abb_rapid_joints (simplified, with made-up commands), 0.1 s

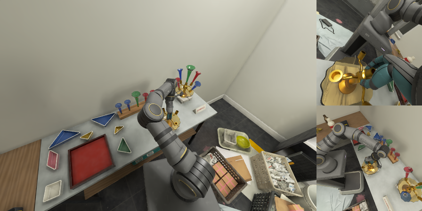R joints -35 69 -71 82 54 111 159, 446 -1 152, 0 0 -100, -94 33 0, 25, tips 12 20 104, 20 58 105, 5 57 105. Torso joints 579. Camera 39 181 768, 63 -16 -76, -21 -98 3
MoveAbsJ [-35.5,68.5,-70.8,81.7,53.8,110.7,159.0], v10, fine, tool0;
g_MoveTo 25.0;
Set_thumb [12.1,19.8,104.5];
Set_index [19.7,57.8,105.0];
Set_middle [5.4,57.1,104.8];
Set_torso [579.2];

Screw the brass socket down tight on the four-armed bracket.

MoveAbsJ [-36.2,68.4,-71.0,81.8,52.2,109.8,156.1], v30, fine, tool0;
g_MoveTo 27.3;
Set_thumb [12.2,19.3,104.4];
Set_index [19.7,59.8,105.0];
Set_middle [5.4,59.1,104.8];
